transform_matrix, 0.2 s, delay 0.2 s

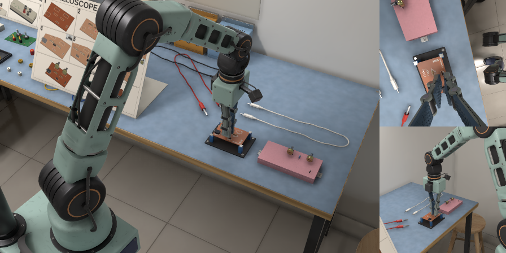R 497 -86 848, 0 -1 -100, -99 -10 0, 8. Base. Camera -314 -563 1752, 58 43 -69, 60 -80 -1
matrix: 0.104 -0.995 0.003 0.497 -0.995 -0.104 -0.006 -0.086 0.006 -0.002 -1.000 0.848; gripper: 0.008
base: 0.000 0.000 0.000

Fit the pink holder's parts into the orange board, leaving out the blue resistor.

matrix: -0.190 -0.982 0.002 0.503 -0.982 0.190 -0.008 -0.125 0.007 -0.004 -1.000 0.860; gripper: 0.009
